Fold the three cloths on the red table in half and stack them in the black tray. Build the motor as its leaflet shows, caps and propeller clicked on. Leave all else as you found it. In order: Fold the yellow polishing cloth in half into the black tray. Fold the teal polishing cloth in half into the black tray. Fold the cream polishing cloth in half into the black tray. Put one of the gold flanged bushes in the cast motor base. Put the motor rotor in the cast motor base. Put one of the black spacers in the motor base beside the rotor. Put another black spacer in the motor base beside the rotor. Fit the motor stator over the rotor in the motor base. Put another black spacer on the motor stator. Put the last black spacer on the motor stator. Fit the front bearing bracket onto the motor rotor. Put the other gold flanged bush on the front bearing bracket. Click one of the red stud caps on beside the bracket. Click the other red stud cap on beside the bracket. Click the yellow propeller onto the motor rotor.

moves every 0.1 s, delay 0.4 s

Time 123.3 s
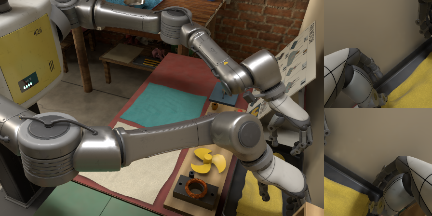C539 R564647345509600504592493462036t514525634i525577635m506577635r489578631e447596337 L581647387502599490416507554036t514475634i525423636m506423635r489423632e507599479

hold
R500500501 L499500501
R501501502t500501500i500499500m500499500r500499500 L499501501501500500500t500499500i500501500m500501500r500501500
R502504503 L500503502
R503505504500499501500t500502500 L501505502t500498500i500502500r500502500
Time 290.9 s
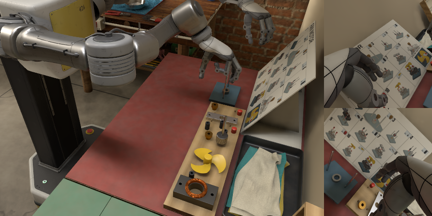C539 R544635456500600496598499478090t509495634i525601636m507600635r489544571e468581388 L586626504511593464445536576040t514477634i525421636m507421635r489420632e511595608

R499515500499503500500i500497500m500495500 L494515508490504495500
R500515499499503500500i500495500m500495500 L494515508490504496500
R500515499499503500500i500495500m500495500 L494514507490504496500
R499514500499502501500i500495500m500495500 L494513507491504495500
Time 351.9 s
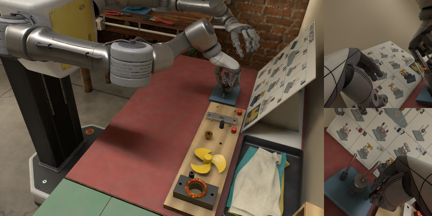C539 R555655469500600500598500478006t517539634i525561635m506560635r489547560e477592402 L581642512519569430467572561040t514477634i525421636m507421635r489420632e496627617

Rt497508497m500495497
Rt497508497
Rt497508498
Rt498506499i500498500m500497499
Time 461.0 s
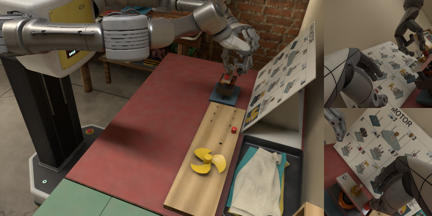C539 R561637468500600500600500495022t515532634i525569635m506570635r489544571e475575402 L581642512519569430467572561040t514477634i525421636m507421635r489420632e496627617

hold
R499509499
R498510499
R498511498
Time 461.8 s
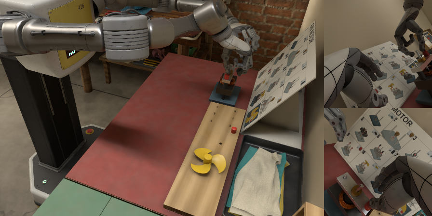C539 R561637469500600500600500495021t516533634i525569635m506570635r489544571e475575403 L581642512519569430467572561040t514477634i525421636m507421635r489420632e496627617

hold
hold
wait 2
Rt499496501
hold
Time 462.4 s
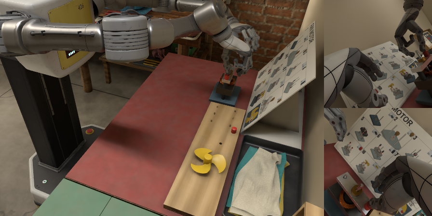C539 R560637469500600501600501495021t516532634i525569635m506570635r489544571e475576403 L581642512519569430467572561040t514477634i525421636m507421635r489420632e496627617

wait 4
Rt499496501
hold
hold
R499510499
R498507499t499495501
R498503499
R498499499
R495497499
R491496500
R488497500t500499500e498496497
R486499500t501503500
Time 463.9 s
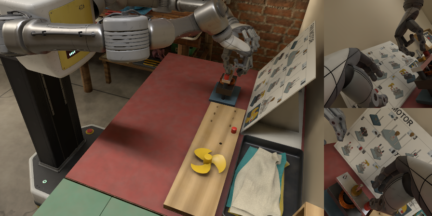C539 R561637469499600501600501495022t515532634i525569635m506570635r489544571e475576403 L581642512519569430467572561040t514477634i525421636m507421635r489420632e496627617

R488501499
R491503500t501503499
R495505500
R498507500
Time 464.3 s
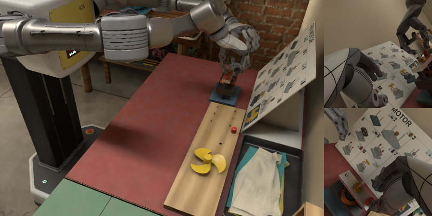C539 R557637469500600500600500495026t515528635i525569635m506570635r489544571e474574401 L581642512519569430467572561040t514477634i525421636m507421635r489420632e496627617

R499508500
R499507499
hold
hold
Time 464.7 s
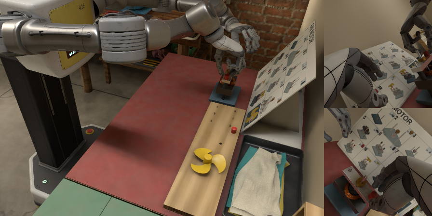C539 R555638469500600500600500495022t515531634i525569635m506570635r489544571e473574399 L581642512519569430467572561040t514477634i525421636m507421635r489420632e496627617

R498499500
hold
Rm500499500
Rt500503500i500496500m500495500
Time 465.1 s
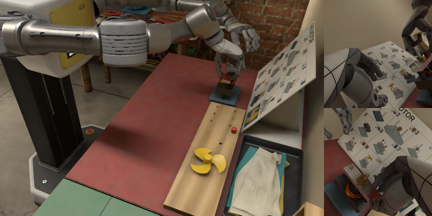C539 R555641468500600500600500495022t515531634i525569635m506570635r489544571e474576399 L581642512519569430467572561040t514477634i525421636m507421635r489420632e496627617

hold
Rt501503500i500495500m500495500
Rt500503501i500495500m500495500
Rt500503501i500495500m500495500
Rt501504501i501500500m500500499
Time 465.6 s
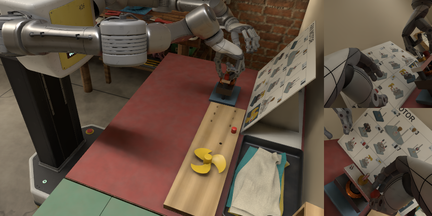C539 R555641469500600500600500495022t515531634i525569635m506570635r489544571e474576399 L581642512519569430467572561040t514477634i525421636m507421635r489420632e496627617

Rt501506500i500501500
Rt500503499i500498499m500497499
Rt500506498i499495499m500494499r500500498
Rt500505498i499494499r500500497
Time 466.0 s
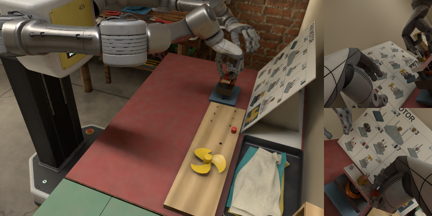C539 R555641469500600500600500495013t516535634i526564636m506564636r489544571e474576399 L581642512519569430467572561040t514477634i525421636m507421635r489420632e496627617

Rt500506498r500500497
Rt500506498i499496499r500500497
Rt500506498r500500497
Rt500506498r500500497
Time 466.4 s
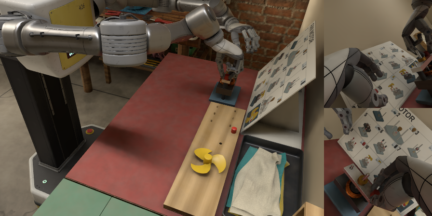C539 R555641469500600500600500495009t516538635i526563636m506563636r489544570e474576399 L581642512519569430467572561040t514477634i525421636m507421635r489420632e496627617

Rt500504499i500497499r500501497
Rt500504499
R499498500t500504499r500501500
R499497500t500505499
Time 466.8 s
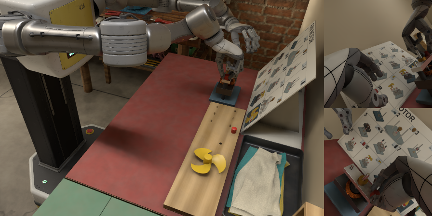C539 R555641469500600500600500495009t516538634i526562636m506563636r489544567e474576399 L581642512519569430467572561040t514477634i525421636m507421635r489420632e496627617

R498496500t500506498
Rt500506498
Rt500507498i499497499r500500499
Rt500506499
Rt500506499
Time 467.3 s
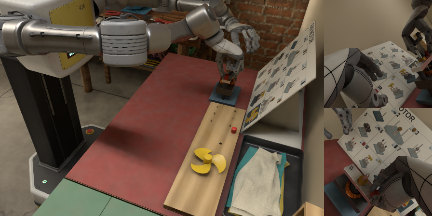C539 R555641469500600500600500495009t516537635i526562636m506563636r489545565e474576399 L581642512519569430467572561040t514477634i525421636m507421635r489420632e496627617

Rt500505499m500496498
Rt500502499i500499499m500498499
R498499500t500501500i500499500m500499500
Rt500500499i500500501m500500499
Ri500501500m500500499
Rt500499500m500501500
Rt500497500i500502499m500502500
R499499499t499494500i500507499m500506499r500500501
Ri499506500m500507499r500499504
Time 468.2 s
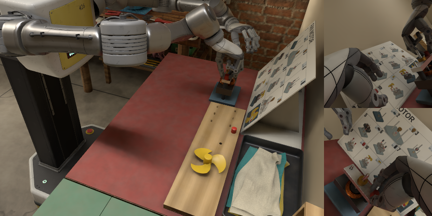C539 R555640469500600500600500495011t516537635i527563636m506564637r489545564e474576399 L581642512519569430467572561040t514477634i525421636m507421635r489420632e496627617

Rt500497500m500504499r500499505
Rm501500500r500499505
Rm500498500
Rr500500502
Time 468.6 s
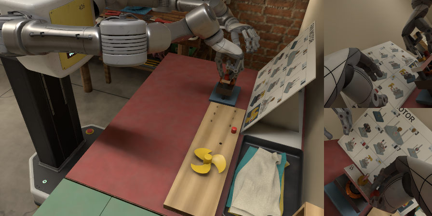C539 R555640469500600500600500495016t516534634i526566635m506567636r489545564e474576399 L581642512519569430467572561040t514477634i525421636m507421635r489420632e496627617

hold
Rr500500501
hold
R499496500
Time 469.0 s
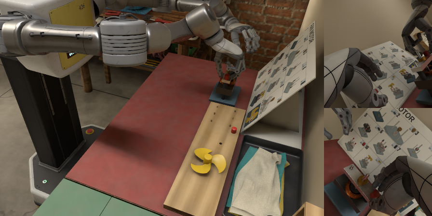C539 R555640469500600500600500495023t515531634i526570636m507570635r489544570e474576399 L581642512519569430467572561040t514477634i525421636m507421635r489420632e496627617

R499492500
R498487497
R497483493500499500500
R497486485500498500500
R497491477500497500500e490494485
R498498470500496500500e488498481
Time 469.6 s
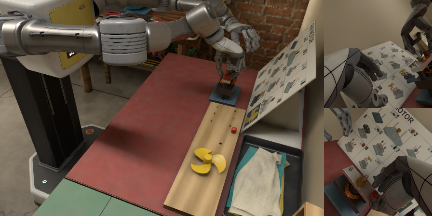C539 R555639469500600500600500495023t515531634i526570636m507570635r489544571e474575399 L581642512519569430467572561040t514477634i525421636m507421635r489420632e496627617

R499502467500495500500
R499506465500495500500
R500508464500496500500
R500508465500496500500
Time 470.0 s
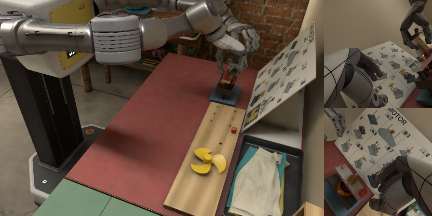C539 R554634462500600500600500499023t515531634i526570636m507570635r489544571e470572395 L581642512519569430467572561040t514477634i525421636m507421635r489420632e496627617

R500509466500496500500
R499511467500496500500e489506485
R499514467500496500500
R500515468500496500500
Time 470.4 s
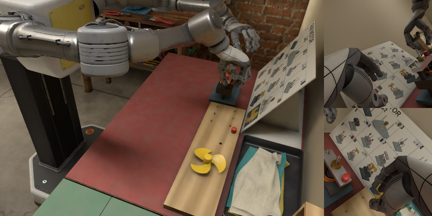C539 R555637447500600500600500505023t515531634i526570636m507570635r489544571e465574385 L581642512519569430467572561040t514477634i525421636m507421635r489420632e496627617

R499518470500496500500
R499520474500497500500
R499521479500497500500
R500520485
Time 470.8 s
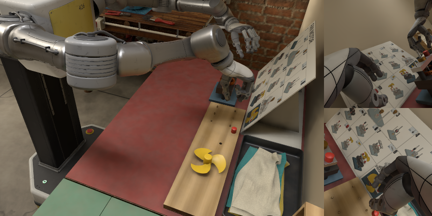C539 R555642434500600500599500511023t515531634i526570636m507570635r489544571e459577378 L581642512519569430467572561040t514477634i525421636m507421635r489420632e496627617

R500519490500498499500
R499515494
R498511496
R499505498500500500500
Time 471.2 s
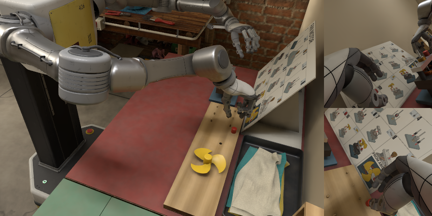C539 R555651424499600500599501516023t515531634i526570636m507570635r489544571e456582373 L581642512519569430467572561040t514477634i525421636m507421635r489420632e496627617

hold
R499500500
hold
hold
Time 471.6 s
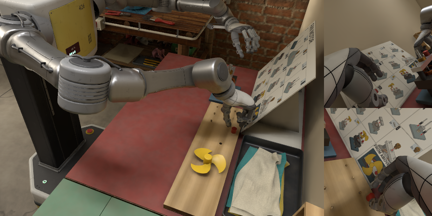C539 R556657422500600500598500518023t515531634i526570636m507570635r489544571e455587372 L581642512519569430467572561040t514477634i525421636m507421635r489420632e496627617

R498500499
R498502499
R499505500e503500503
R499507500e502503502
R499507499e504505503
R498507499
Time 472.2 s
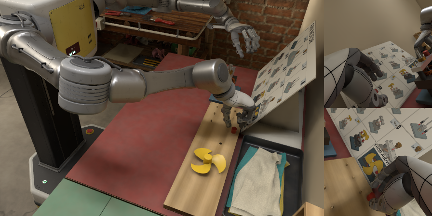C539 R556657422500600500598500518023t515531634i526570636m507570635r489544571e455587372 L581642512519569430467572561040t514477634i525421636m507421635r489420632e496627617

R498506500
R498505500
R499502500
hold
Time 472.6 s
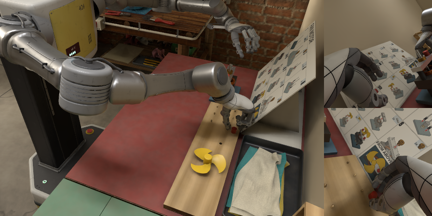C539 R556660422500600500598500518023t515531634i526570636m507570635r489544571e456588372 L581642512519569430467572561040t514477634i525421636m507421635r489420632e496627617

R499499500
hold
Rt500501500i500498500m500499500
Rt501504500i500494500m500495500
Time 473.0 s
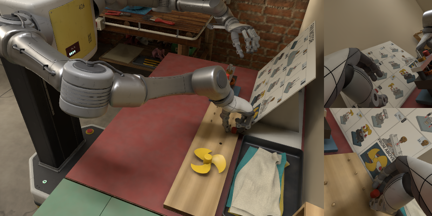C539 R556663421500600500598500518023t515531634i526570636m507570635r489544571e456590372 L581642512519569430467572561040t514477634i525421636m507421635r489420632e496627617

Rt501505500i500494500
Rt501505500i500494500m500495500
Rt501504500i500494500m500495500
Rt501504500i500493500m500495500
Rt500501499i500498499m500499499
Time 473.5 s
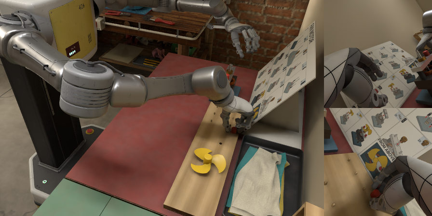C539 R556663421500600500598500518018t516533634i526567636m507567636r489544571e456590372 L581642512519569430467572561040t514477634i525421636m507421635r489420632e496627617

Rt501506498i499497498m500498498r500500499
Rt501510497i499497498m500497498r500500497
Rt501510498
Rt501509498r500500497
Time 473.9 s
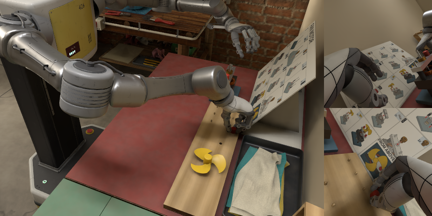C539 R556663421500600500598500518010t516536635i526561636m507563636r489544571e456590372 L581642512519569430467572561040t514477634i525421636m507421635r489420632e496627617

Rt500507498i499495499r500500497
Rt500507497i499495498m500496498r500500497
Rt500507498r500500497
R499497500
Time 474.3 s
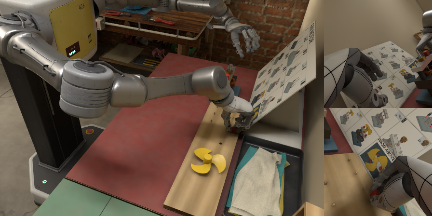C539 R556663421500600500598500518008t516538634i526561636m507563635r489544568e456590372 L581642512519569430467572561040t514477634i525421636m507421635r489420632e496627617

R499494500t500508498i499496499r500501497
R498489500
R498484500
R498479502500501500500t500508498m500497499r500501498
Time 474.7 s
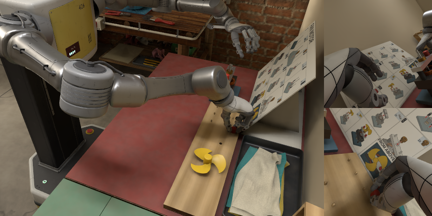C539 R556663421500600500598500518008t516537634i526561635m507563635r489544565e456590372 L581642512519569430467572561040t514477634i525421636m507421635r489420632e496627617

R497476505
R497475510500502500500
R498475514500502500500t500508498r500501499
R501476519500502500500
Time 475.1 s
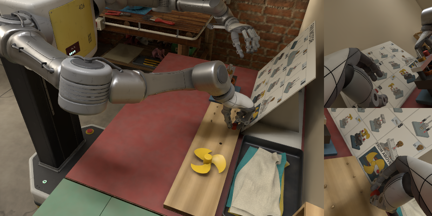C539 R556658422500600500598500518008t516537634i526561636m507562635r489545562e455587372 L581642512519569430467572561040t514477634i525421636m507421635r489420632e496627617

R502477524500502500500e512486515
R504480529500502500500e514487518
R505481532500502500500
R506481533500502500500
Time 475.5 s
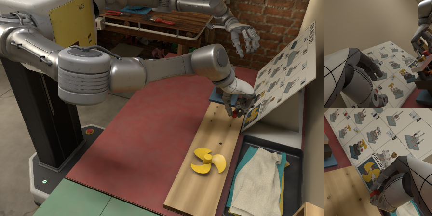C539 R555648426500600500599500515008t516537634i526561636m507563635r489546560e456582373 L581642512519569430467572561040t514477634i525421636m507421635r489420632e496627617

R506483534500503500500
R506485533500503500500
R506486532500502500500
R505486532500502499500e515492525
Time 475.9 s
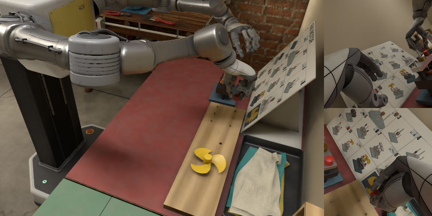C539 R557640439500600500599500512008t516537634i526561636m507563635r489546560e461577380 L581642512519569430467572561040t514477634i525421636m507421635r489420632e496627617

R506486532500503499500e515492527
R506487533500503499500e515493529
R506489533500503500500
R505492533500503500500
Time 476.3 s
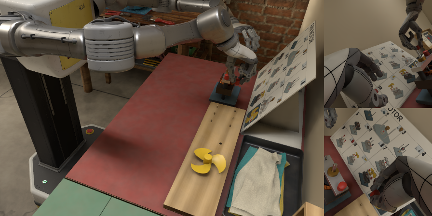C539 R560634452499600500600501508008t516537634i526561636m507563635r489546560e467574389 L581642512519569430467572561040t514477634i525421636m507421635r489420632e496627617

R504494533
R502498533500502499500
R500503532500503499500
R498507529
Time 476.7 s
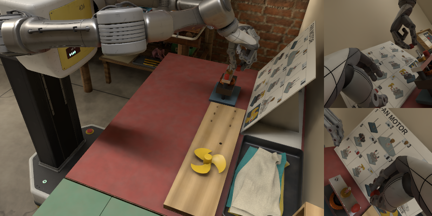C539 R563629466500600500600500504008t516537634i526561636m507563635r489546560e473570400 L581642512519569430467572561040t514477634i525421636m507421635r489420632e496627617

R497510525500502500500e508505522
R497511518
R497510513
R497509508
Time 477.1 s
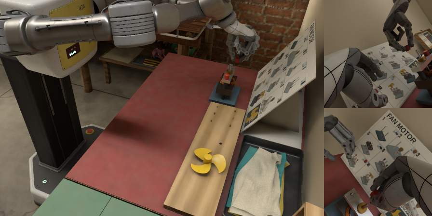C539 R564630480500600500600500500008t516537634i526561636m507563635r489546560e478571412 L581642512519569430467572561040t514477634i525421636m507421635r489420632e496627617

R497507505
R497504502
hold
hold
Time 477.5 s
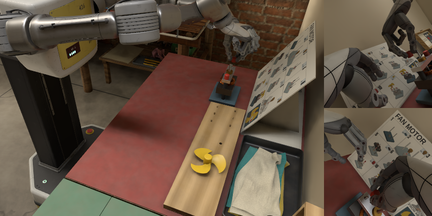C539 R564634487500600500600500499008t516537634i526561636m507563635r489546560e480572418 L581642512519569430467572561040t514477634i525421636m507421635r489420632e496627617

hold
R499500500
R499501500
R499502499
R498502499
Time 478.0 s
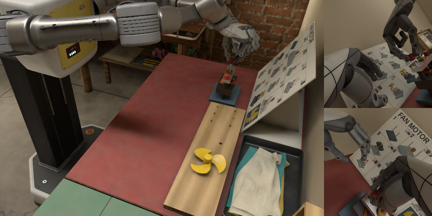C539 R563636488500600500600500499008t516537634i526561636m507563635r489546560e481574419 L581642512519569430467572561040t514477634i525421636m507421635r489420632e496627617

R498502499
R499502500
R499503500
R498503500
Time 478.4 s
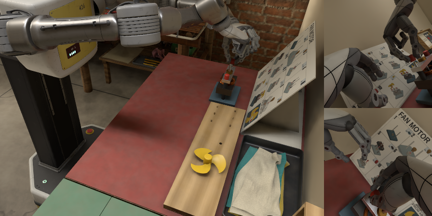C539 R563637488500600500600500499008t516537634i526561636m507563635r489546560e481574419 L581642512519569430467572561040t514477634i525421636m507421635r489420632e496627617

R498503499
R499503499
R499503499
R498503500
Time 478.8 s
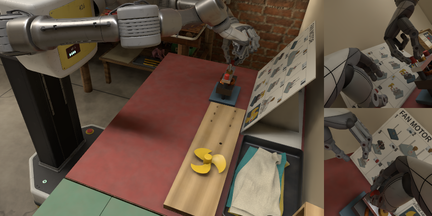C539 R563639489500600500600500499008t516537634i526561636m507563635r489546560e481575419 L581642512519569430467572561040t514477634i525421636m507421635r489420632e496627617

R498502500
R499501500
R499500499
hold
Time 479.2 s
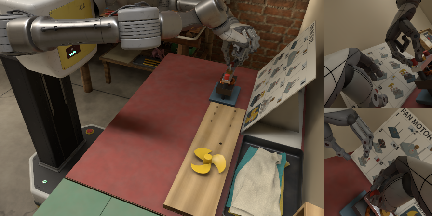C539 R563640488500600500600500499008t516537634i526561636m507563635r489546560e481576419 L581642512519569430467572561040t514477634i525421636m507421635r489420632e496627617

hold
hold
Rt501504499i499498500m500499500
R499499500t500500501i500500501m500499500
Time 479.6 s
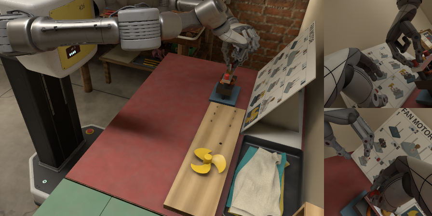C539 R563641488500600500600500499008t516537634i526561636m507563635r489546560e481577419 L581642512519569430467572561040t514477634i525421636m507421635r489420632e496627617

Rt500499500i500501500m500501500
hold
R498499499t500500499i500501499m500502500
Rt500499500i500502500m500502500
Rt499495500i500506500m500506500r500500501
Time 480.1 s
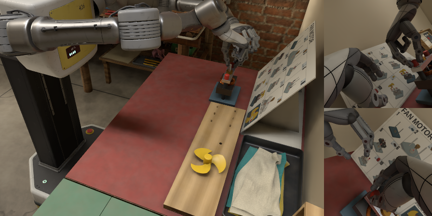C539 R563641488500600500600500499010t516537635i526561636m507563635r489546560e481577419 L581642512519569430467572561040t514477634i525421636m507421635r489420632e496627617

R499498500i500508500r500498505
Ri500506500r500499506
Rt500499500m500501500r500499506
Rr500499506
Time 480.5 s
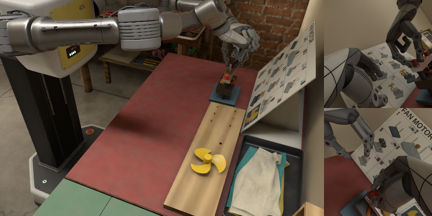C539 R563641488500600500600500499013t516535634i526563636m507565635r489546560e481577419 L581642512519569430467572561040t514477634i525421636m507421635r489420632e496627617

hold
R498498499r500499503
R498496499
R499494500r500500501
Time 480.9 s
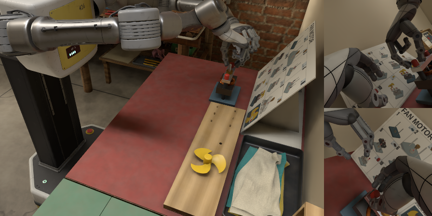C539 R563641488500600500600500499023t515531634i526570636m507570635r489545567e481577419 L581642512519569430467572561040t514477634i525421636m507421635r489420632e496627617

R499492500
R499490500
R500489499
R503491499e500495505
